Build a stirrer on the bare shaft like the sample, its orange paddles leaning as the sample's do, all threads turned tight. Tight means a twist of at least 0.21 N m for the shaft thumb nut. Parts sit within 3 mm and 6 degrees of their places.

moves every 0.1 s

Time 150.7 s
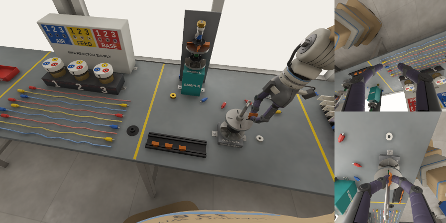C552 R566606325481598503486500401000t500495645i500508645e621525292 L403577287513597522414500552034t500525646i500475647e364509227 E486552

hold
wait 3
R499499499
hold
hold
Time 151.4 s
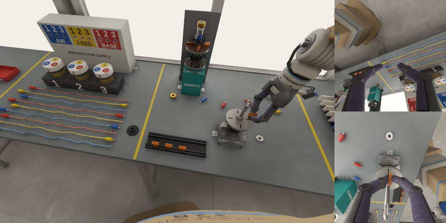C552 R566606325481598503486500401000t500495645i500508645e621525292 L403577287513597522414500552034t500525646i500475647e364509227 E486552

hold
R501501503489498504500
R501503507479497507500e480496521
R501503507484498506500e481494518
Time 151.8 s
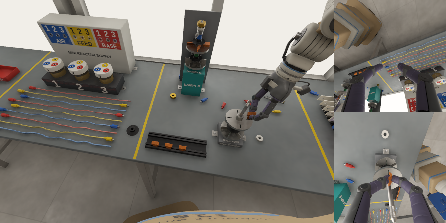C552 R566607327476596485489481402000t500495645i500508645e617524296 L403577287513597522414500552034t500525646i500475647e364509227 E486552

Re492497507
R500499498
hold
R500499498500500500500
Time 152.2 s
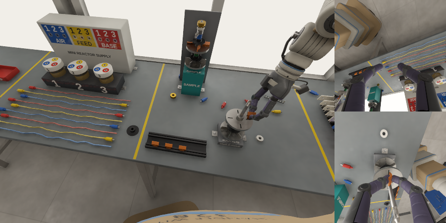C552 R566607327475595483489480403000t500495645i500508645e616524297 L403577287513597522414500552034t500525646i500475647e364509227 E486552

hold
hold
hold
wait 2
R501501499
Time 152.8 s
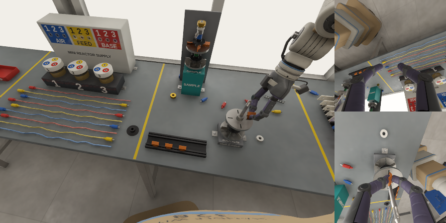C552 R566607327475595483489480403000t500495645i500508645e616524297 L403577287513597522415500552034t500525646i500475647e364509227 E486552

R501503500
R501505500
R501506499
hold
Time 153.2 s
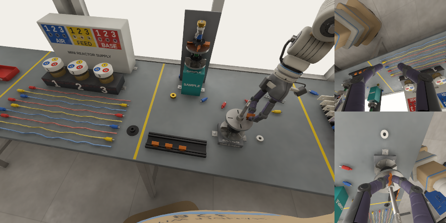C552 R567610327475595483489479403000t500495645i500508645e616525298 L403577287513597522414500552034t500525646i500475647e364509227 E486552

hold
R500499499
hold
hold
Rt500508496i500485493
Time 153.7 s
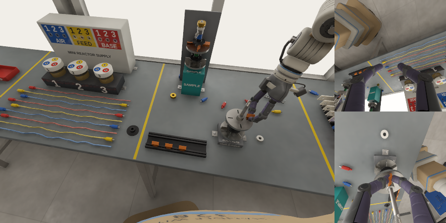C552 R567610327475595483489480403000t500495645i500509645e616525298 L403577287513597522414500552034t500525646i500475647e364509227 E486552

Rt500503499i500495498
Rt500499500i500501500
Rt500497500i500503500
Rt500494500i500504500
